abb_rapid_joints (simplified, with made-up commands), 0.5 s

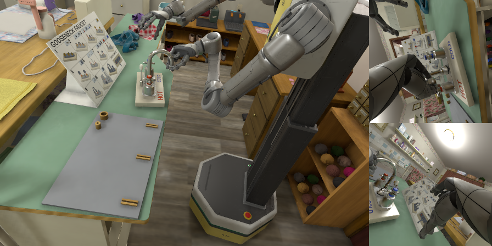R joints 58 66 -87 87 21 31 52, 698 -210 1031, 27 55 -79, 35 70 62, 104, tips 9 -10 133, 25 112 135, 6 113 135, -11 113 131. L joints 29 -2 -66 95 -46 -113 10, 514 6 978, 31 83 -47, -94 35 0, 5, tips 16 -36 133, 17 -64 135, 7 -49 67, -11 -46 60. Torso joints 816. Base. Camera 273 934 1479, 11 -75 -66, -96 -25 12
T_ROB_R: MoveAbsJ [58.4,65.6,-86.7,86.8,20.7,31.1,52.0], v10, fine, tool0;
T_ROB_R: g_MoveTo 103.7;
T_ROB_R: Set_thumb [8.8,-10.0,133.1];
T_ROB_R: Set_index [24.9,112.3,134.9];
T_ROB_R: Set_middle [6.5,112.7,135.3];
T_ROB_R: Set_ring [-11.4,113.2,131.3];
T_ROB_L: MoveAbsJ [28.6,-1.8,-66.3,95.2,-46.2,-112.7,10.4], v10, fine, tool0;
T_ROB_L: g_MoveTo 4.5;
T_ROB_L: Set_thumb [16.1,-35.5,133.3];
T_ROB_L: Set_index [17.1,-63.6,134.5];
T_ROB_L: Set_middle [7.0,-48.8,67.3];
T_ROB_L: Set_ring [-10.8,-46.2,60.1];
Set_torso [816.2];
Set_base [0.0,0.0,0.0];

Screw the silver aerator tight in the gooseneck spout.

T_ROB_R: MoveAbsJ [58.4,65.6,-86.7,86.7,20.7,31.3,51.9], v10, fine, tool0;
T_ROB_R: Set_thumb [8.8,-9.9,133.1];
T_ROB_R: Set_index [24.9,112.2,134.9];
T_ROB_R: Set_middle [6.5,112.7,135.4];
T_ROB_R: Set_ring [-11.4,113.0,131.4];
T_ROB_L: MoveAbsJ [29.7,-2.1,-67.3,94.6,-45.1,-113.7,11.5], v10, fine, tool0;
T_ROB_L: g_MoveTo 0.0;
T_ROB_L: Set_thumb [16.4,-35.5,132.8];
T_ROB_L: Set_index [17.3,-64.0,134.3];
T_ROB_L: Set_middle [6.9,-48.2,67.7];
T_ROB_L: Set_ring [-10.7,-46.0,60.4];
Set_base [0.1,0.0,0.0];
